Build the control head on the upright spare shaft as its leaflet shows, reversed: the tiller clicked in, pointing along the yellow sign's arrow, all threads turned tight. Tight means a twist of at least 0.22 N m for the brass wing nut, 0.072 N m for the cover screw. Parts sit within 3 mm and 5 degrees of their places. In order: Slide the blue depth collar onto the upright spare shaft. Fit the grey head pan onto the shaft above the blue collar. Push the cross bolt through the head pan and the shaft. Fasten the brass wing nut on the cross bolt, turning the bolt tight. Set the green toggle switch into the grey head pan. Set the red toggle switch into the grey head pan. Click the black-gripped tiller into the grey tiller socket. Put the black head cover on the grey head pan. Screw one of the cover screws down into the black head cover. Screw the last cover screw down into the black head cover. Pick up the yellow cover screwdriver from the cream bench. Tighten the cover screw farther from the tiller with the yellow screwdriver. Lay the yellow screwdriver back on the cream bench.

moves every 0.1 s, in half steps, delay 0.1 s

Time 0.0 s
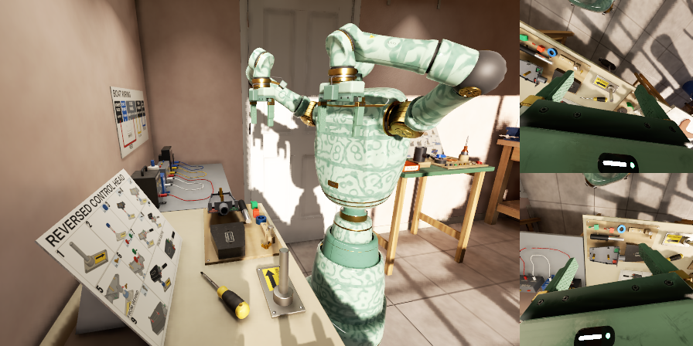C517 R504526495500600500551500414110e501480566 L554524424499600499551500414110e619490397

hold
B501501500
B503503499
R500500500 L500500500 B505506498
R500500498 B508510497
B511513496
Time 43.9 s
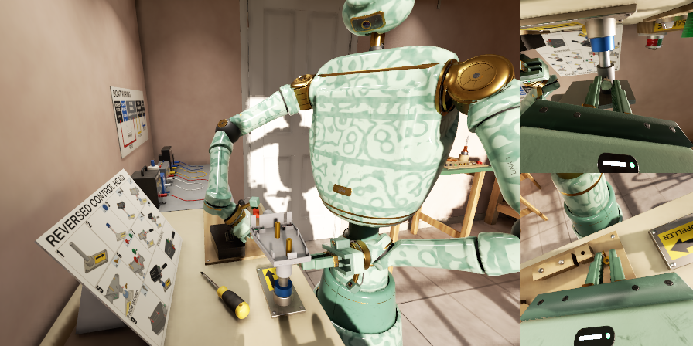C517 R509615431570571504505501400012e474530485 L523593378403498478522468408020e623560346

L482498495
L484500497
L492500500
hold
hold
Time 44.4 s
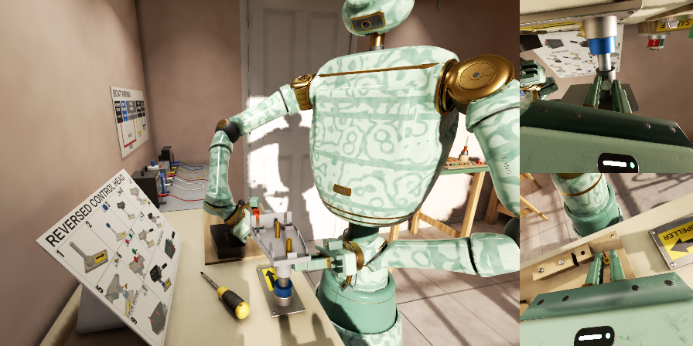C517 R509615431570571504505501400012e474530485 L519593377403498478522468408020e621560346

L500500500500500500510
hold
R500498500 L500498500502500502500
R500478500 L500498500518500505500e498498498
R500452498 L502498500536500506500
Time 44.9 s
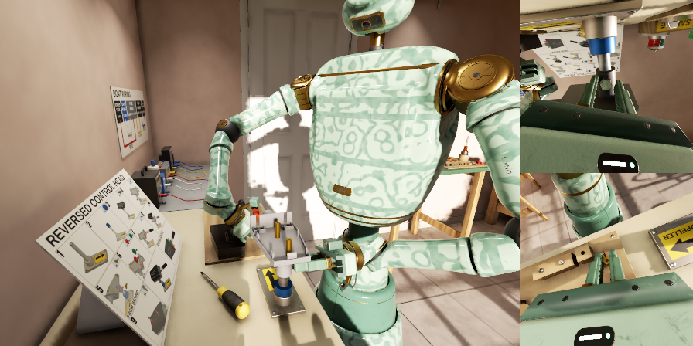C517 R509615431570571504505501400012e474530485 L519593377403497478522468408030e621560346

R497442484492494500500 L502498502550500509500
R494448468480484497500 L502498502557500512500
R493462457460466496500 L500498500550502509500
R491476455438448496500 L500498498534502506500
R492488463428442498500 L500500500518500503500
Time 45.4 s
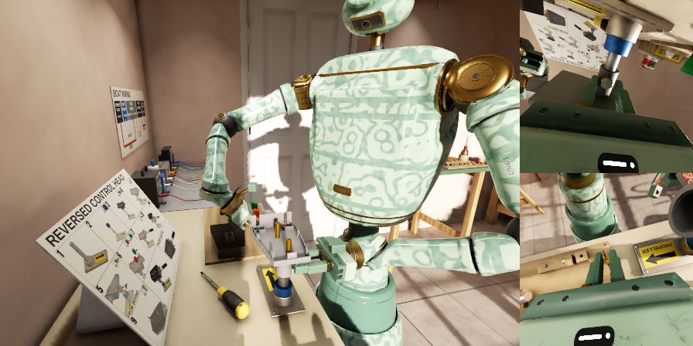C517 R508602425571570502518484403012e472526485 L519592377402499478522511403030e623561347

R494492470424440497500 L500498502506500502470
R496492472424440499500 L500498502
R496494470422442501500
R496496470422444503500
R496494472422444505500
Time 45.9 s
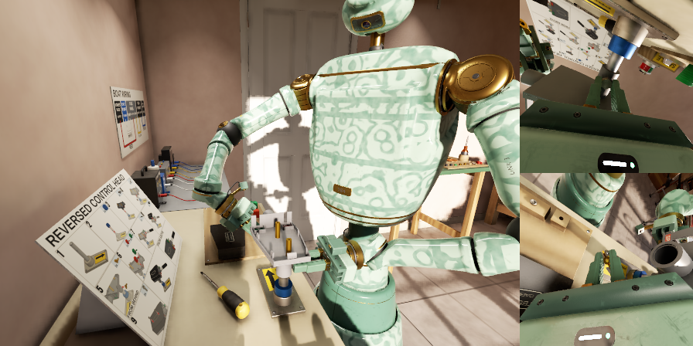C517 R506600416574567494559431457012e475533484 L519592377402499478521519404018e623561348

R494494472421442507500
R494496472421444507500
R496496470421446509500e515522485
R494496470421448511500e515520485
R494496470419448513500e517522485
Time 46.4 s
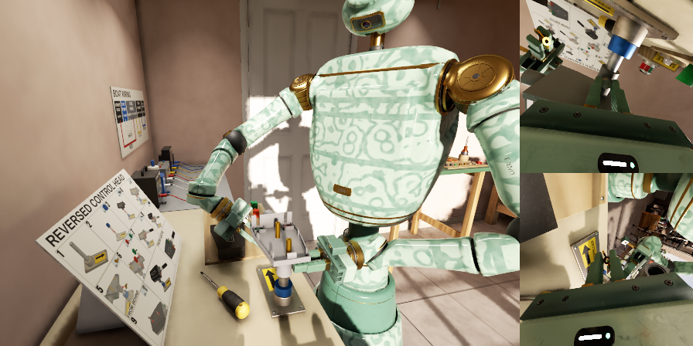C517 R504599408577563486561435545012e480541481 L519592377402499478521519404018e623561348

R494496470417448515500
R494496472419448517500
R496496470419450517500
R496496470419452517500
R496496470419452519500
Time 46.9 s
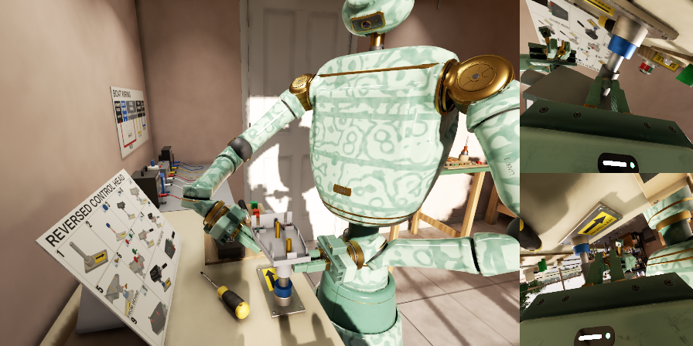C517 R503598399578558478528498596012e485547476 L519592377402499478521519404018e623561348

R494496462418452523500
R493496449420456523500
R494494428441468516500
R500492408467484510500
R511492417488494505500
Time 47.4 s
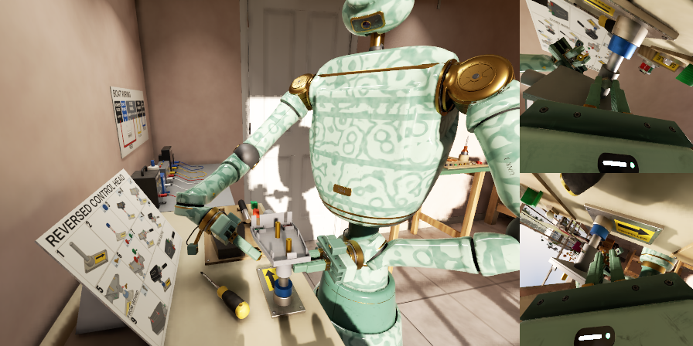C517 R501597387580553472486562577012e491549463 L519592377402499478521519404018e623561348

R520496443
R516498473
hold
R500498498
hold
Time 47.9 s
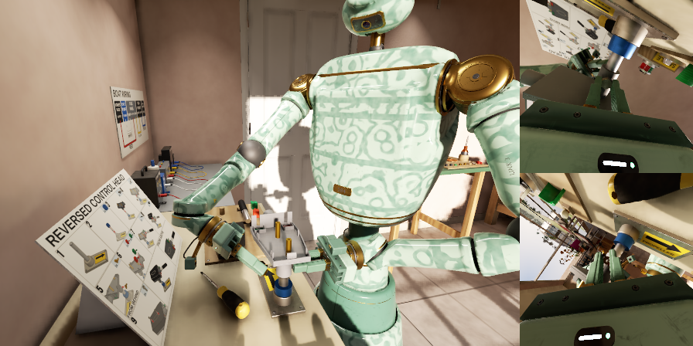C517 R504596374579553471482566573012e496544448 L519592377402499478521519404018e623561348

hold
hold
hold
R506500500500500504500
R512498501498500506500
R514498503
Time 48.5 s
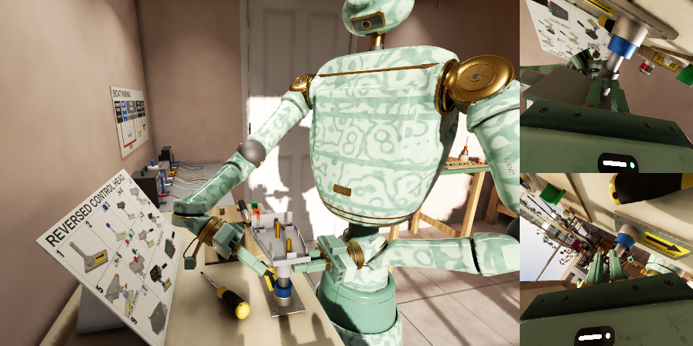C517 R504596373579554471482566573012e496544449 L519592377402499478521519404018e623561348

R512500505
R508500502
hold
hold
hold
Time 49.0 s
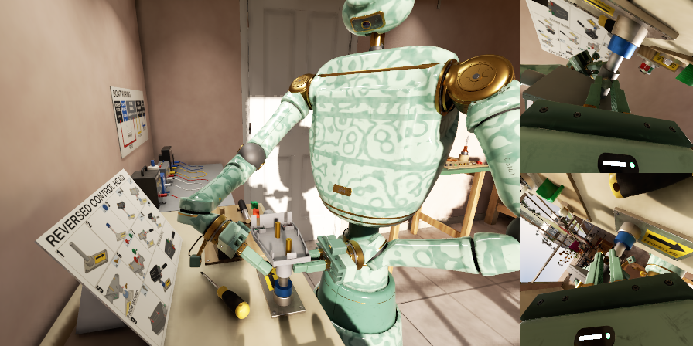C517 R507596374578555470481566572012e496547452 L519592377402499478521519404018e623561348

R504498500
R506498500
R508500502
R506500502 L500500500494500498500
R504500502 L500500500455500489500e489494491
L500500500413500481500
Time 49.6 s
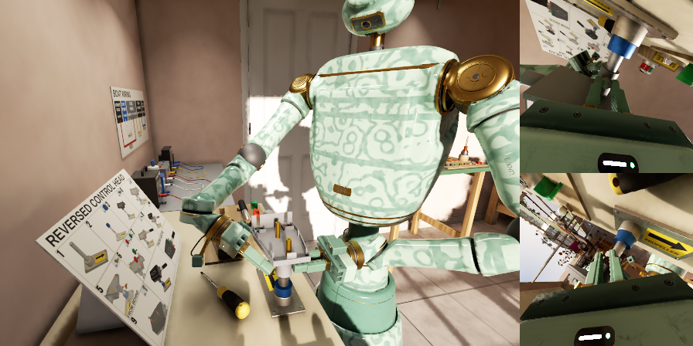C517 R508596374578555470481566572012e496548453 L519592377402499478521517404018e623561347

L500500500393500477500e479490487
L500500500389500475500
L500500500389500475500e477490487
L500500500389500477500
L500498498389500477500e475488486
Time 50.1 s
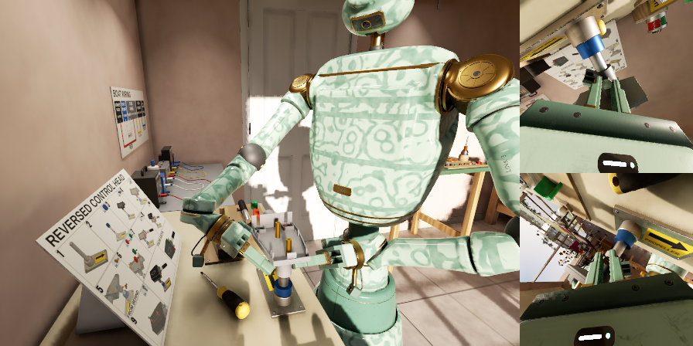C517 R508596374578555470481566572012e496548453 L519592377402499478516430430018e618558344

L500498498389500475500
L500498498389500475500
L500498498389500477500e473488488
L500498498389500477500
L500498498389500477500
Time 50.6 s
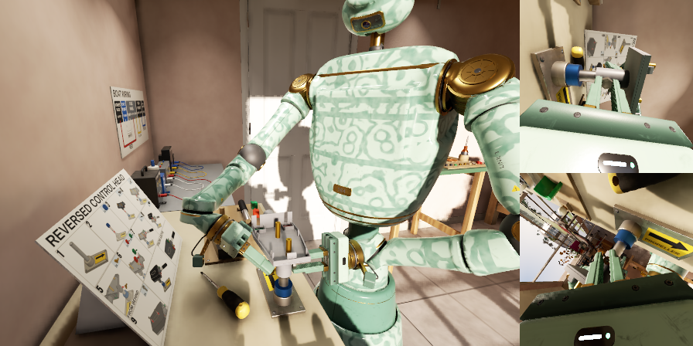C517 R508596374578555470481567572012e496548453 L519592377402499478495403524018e612555341

L500498498389500477500e471484490
L500498498389500477500
R500500500 L500498498389500475500
L500498498391500475500e466484492
L500498500389500477500
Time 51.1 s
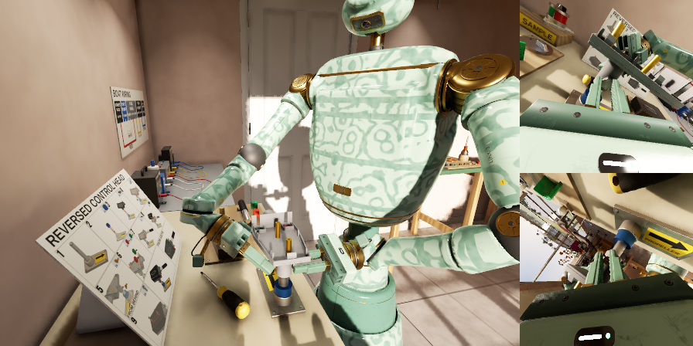C517 R508596374578555470481567572012e496548453 L519593377402499478479474594018e605552338

L500498500389500477500
L500498500391500477500e464482498
L500498500391500475500
L500498500389500475500e480490499
L500498500389500475500e496498500
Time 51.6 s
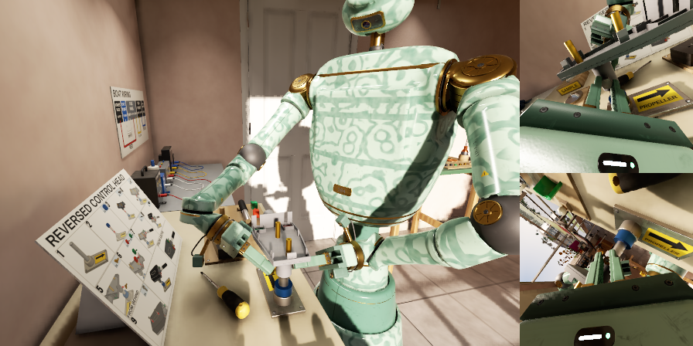C517 R508596374578555470481566572012e496548453 L519592377403499478483571569018e595547338

L500498500389500475500e502500500
L500498500391500475500e500500500
R500500500500500502500 L500500502391500475500
L500500502397500478500
R500498500 L500500500437500486500
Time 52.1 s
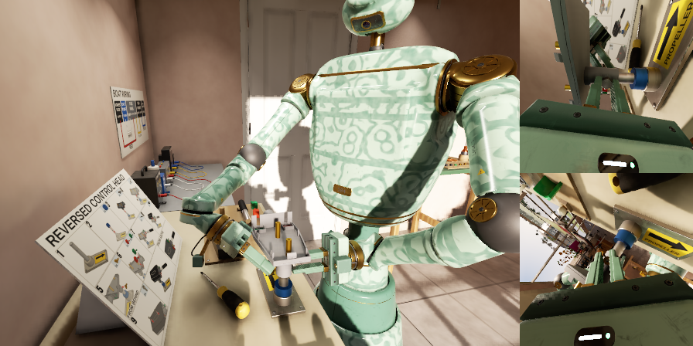C517 R508596374578555470480566572012e496548453 L519592377403498478505596473018e593547338

L500500500476500495500
L502500500496500498500
hold
hold
hold
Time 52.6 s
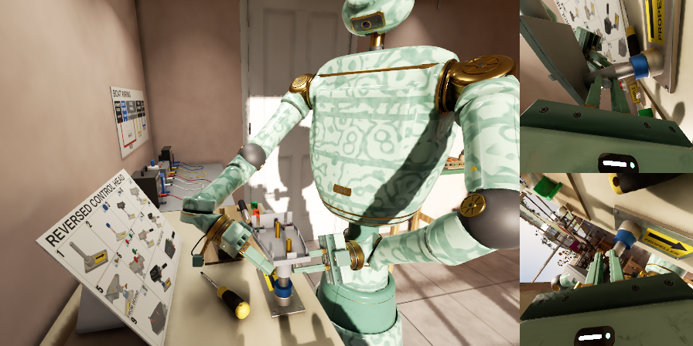C517 R508596374578555470480566572012e496548453 L519592377402498478510584447018e591545338

hold
hold
hold
L500500500500500498516
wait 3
L500498502526500506500
L500498502571500516500
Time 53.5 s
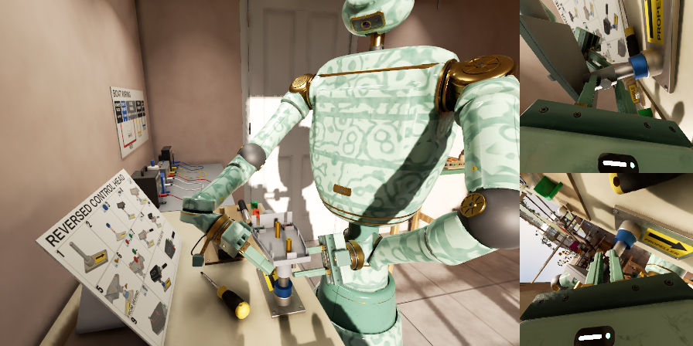C517 R508596374578556470480566572012e496548453 L519592377402499478511584447034e591545338

R502498502 L502500500603500524500
L502500500613500525500
L502498502613500525500
R500498500 L500498502613500525500e534516504
L502500500615500525500
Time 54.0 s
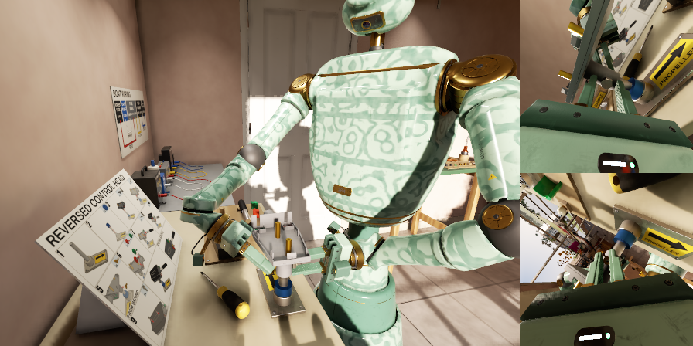C517 R508596374578556470480566572012e496548454 L519592377403499478492595531034e600550338

L502500500615500525500e530514506
L502500500615500527500
L500498502613500527500
L500498502613500525500e527512510
L502500500613500525500
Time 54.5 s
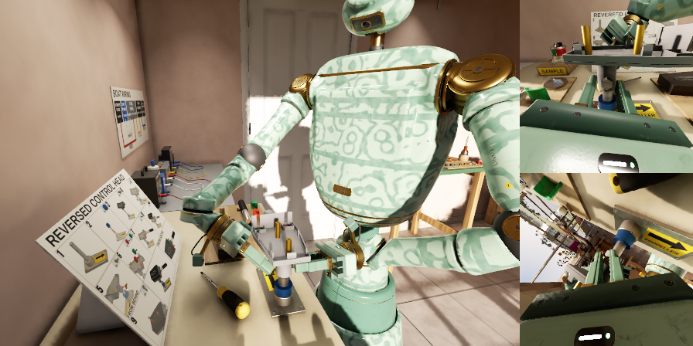C517 R508596374578556470480566572012e496548454 L519592377402499478478515596034e609554340

L502500500615500525500
L502500502615500525500e523512509
L500498502613500525500
L500498500615500525500
L502500500613500525500e521510511
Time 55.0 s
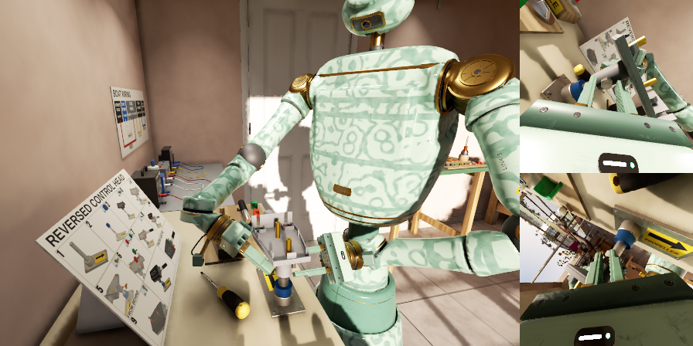C517 R508596374578556470480566572012e496548454 L519592377402499478488419557034e616557343

L502500502615500525500
L500498502613500525500
L500498500613500525500e517508513
L502498500615500525500
L502500502615500525500
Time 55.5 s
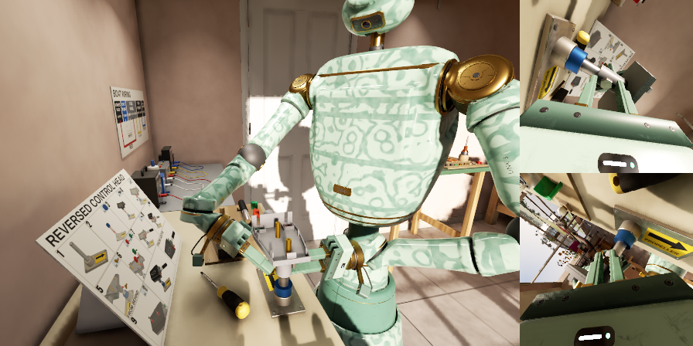C517 R508596374578556470480566572012e496548454 L519592377402499478511410457034e622560346

L500500502613500525500e515510513
L500500502613500525500
L500498500589500519466
L502498500544500509500
L502498500512500503500
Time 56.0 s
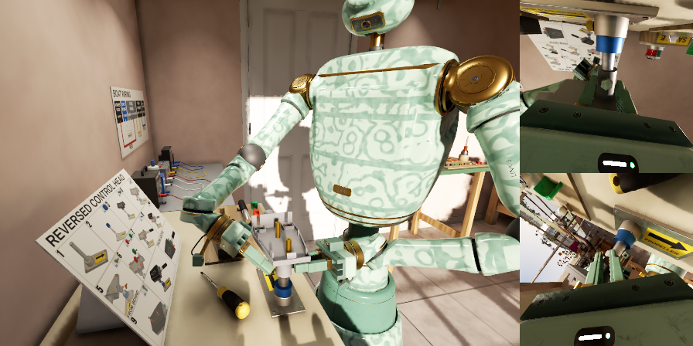C517 R508596374578556470480566572012e496548454 L519592377402499478522491403020e626562350

hold
L500498500472500494500e492496494
L500498500427500485500
L500500500397500478500e483490485
L500498502387500475500
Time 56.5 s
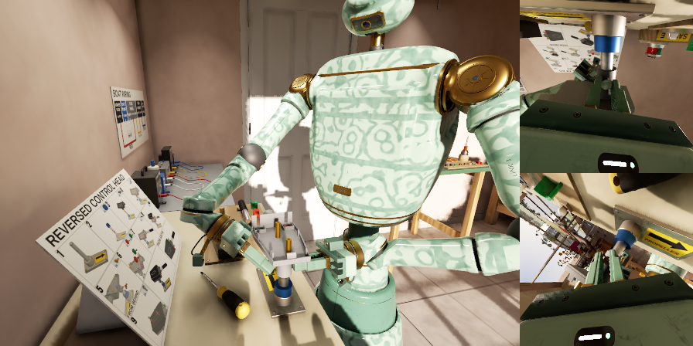C517 R508596374578556470480566572012e496548454 L519592377402499478522472407018e625562349

L500500500383500475500
L502500500383500475500e481490485
L502500500385500475500
L500500500387500475500
L500500500385500475500e477488485
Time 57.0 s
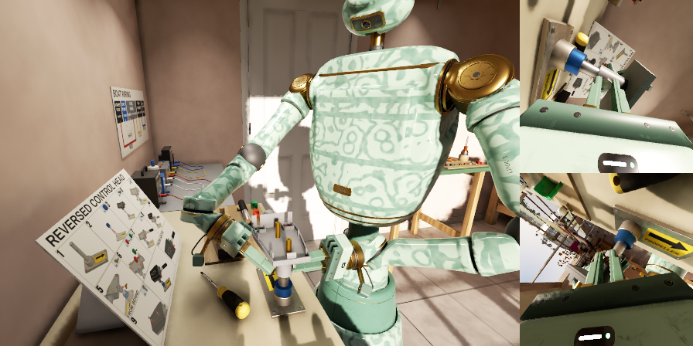C517 R508596374578556470480566572012e496548454 L519592377403499478505402482018e620559346

L502500500383500475500
L500500500385500475500
L500500500385500473500e475488486
L502500500385500473500
L500500500385500475500
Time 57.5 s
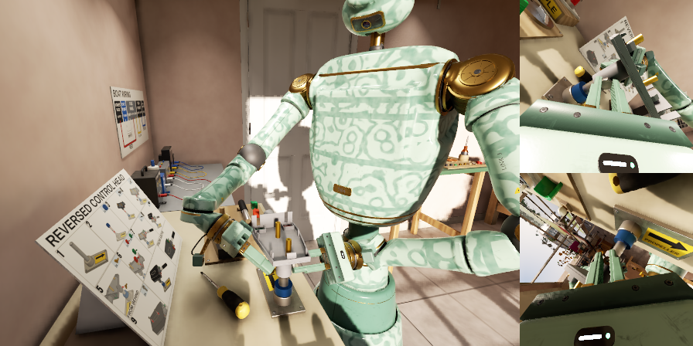C517 R508596374578556470480566572012e496548454 L519592377403499478483438577018e614556342

L500500500385500475500e471486488
L502500500385500475500
L500500500385500473500
L502500500385500473500e469482490
L502500500385500473500
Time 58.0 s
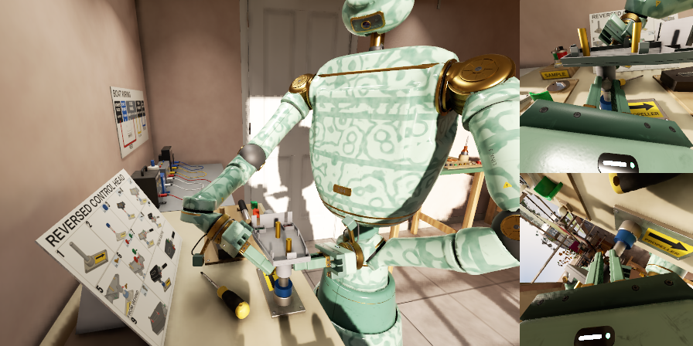C517 R508596374578556470480566572012e496548454 L519592377403499477479542588018e607553339

L500500500385502475500
L500500500385502475500e464482492
L502500500385500473500
L502500500385500473500
L502500500385500473500e460478500
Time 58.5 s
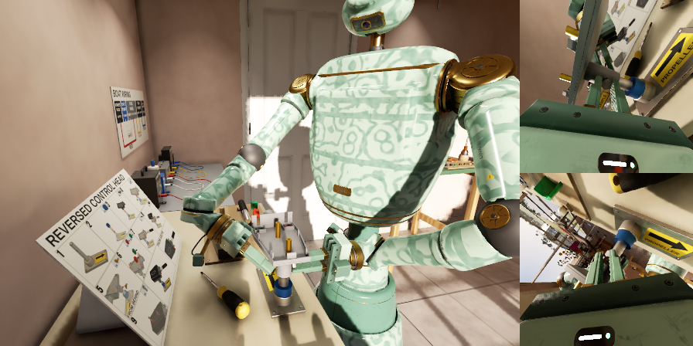C517 R508596374578555470480566572012e496548454 L519592377403498478498600503018e598549338

L502500500387500475500
L500500498385500475500
L500500498409500478500
L502500498457500489500
L502500498490500497500
